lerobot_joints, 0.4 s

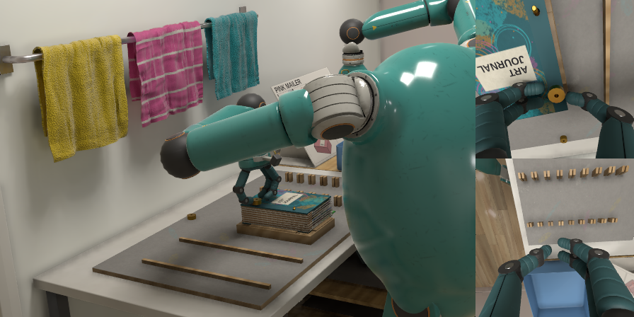R joints 109 74 -98 102 -71 78 -154, 457 -266 225, 0 1 -100, 94 34 0, 8, tips 0 -13 145, 12 13 147, -12 12 146. L joints 63 50 -54 115 -105 99 167, 391 149 94, 0 0 -100, -8 100 0, 29, tips 0 24 129, 12 -23 131, -12 -22 131. Torso joints 484. Base. Camera -927 1153 655, 78 -57 -26, -60 -80 -7
{"right_j1.pos": 109.2, "right_j2.pos": 74.3, "right_j3.pos": -97.6, "right_j4.pos": 102.4, "right_j5.pos": -71.1, "right_j6.pos": 78.1, "right_j7.pos": -154.1, "right_grip.pos": 7, "right_thumb_x.pos": 0.0, "right_thumb_y.pos": -13.2, "right_thumb_z.pos": 145.1, "right_index_x.pos": 11.5, "right_index_y.pos": 12.6, "right_index_z.pos": 146.6, "right_middle_x.pos": -11.5, "right_middle_y.pos": 12.1, "right_middle_z.pos": 146.4, "left_j1.pos": 63.2, "left_j2.pos": 50.0, "left_j3.pos": -53.8, "left_j4.pos": 115.0, "left_j5.pos": -105.3, "left_j6.pos": 98.9, "left_j7.pos": 166.6, "left_grip.pos": 23, "left_thumb_x.pos": 0.0, "left_thumb_y.pos": 23.7, "left_thumb_z.pos": 129.2, "left_index_x.pos": 11.5, "left_index_y.pos": -22.7, "left_index_z.pos": 131.0, "left_middle_x.pos": -11.5, "left_middle_y.pos": -22.5, "left_middle_z.pos": 131.2, "t1.pos": 484.0, "forward.pos": 0.0, "left.pos": 0.0, "turn_left.pos": 0.0}

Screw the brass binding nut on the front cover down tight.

{"right_j1.pos": 109.2, "right_j2.pos": 74.3, "right_j3.pos": -97.6, "right_j4.pos": 102.4, "right_j5.pos": -71.1, "right_j6.pos": 78.1, "right_j7.pos": -154.1, "right_grip.pos": 7, "right_thumb_x.pos": 0.0, "right_thumb_y.pos": -13.5, "right_thumb_z.pos": 145.2, "right_index_x.pos": 11.5, "right_index_y.pos": 12.3, "right_index_z.pos": 146.7, "right_middle_x.pos": -11.5, "right_middle_y.pos": 12.4, "right_middle_z.pos": 146.6, "left_j1.pos": 63.0, "left_j2.pos": 50.3, "left_j3.pos": -53.7, "left_j4.pos": 115.2, "left_j5.pos": -105.3, "left_j6.pos": 98.8, "left_j7.pos": 166.4, "left_grip.pos": 11, "left_thumb_x.pos": 0.0, "left_thumb_y.pos": 17.8, "left_thumb_z.pos": 129.2, "left_index_x.pos": 11.5, "left_index_y.pos": -17.0, "left_index_z.pos": 130.5, "left_middle_x.pos": -11.5, "left_middle_y.pos": -16.7, "left_middle_z.pos": 130.6, "t1.pos": 484.0, "forward.pos": -0.1, "left.pos": -0.2, "turn_left.pos": 0.0}
